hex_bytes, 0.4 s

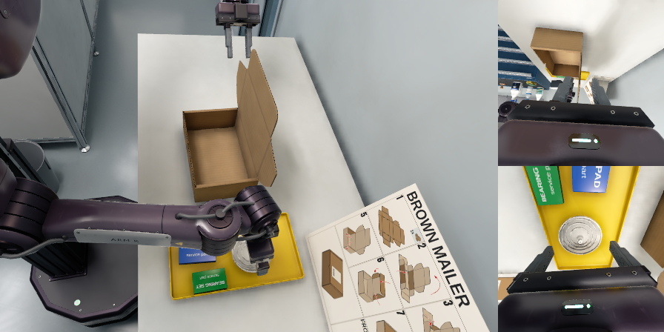R 122 676 230, 16 99 4, -23 0 97, 110. L 58 531 712, 15 71 -69, 97 1 23, 40. Base. Camera 1589, 13 83 54, 99 -16 0

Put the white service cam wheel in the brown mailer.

8277FF8B08008008000097FF7FC7FE800800800A1E800800800
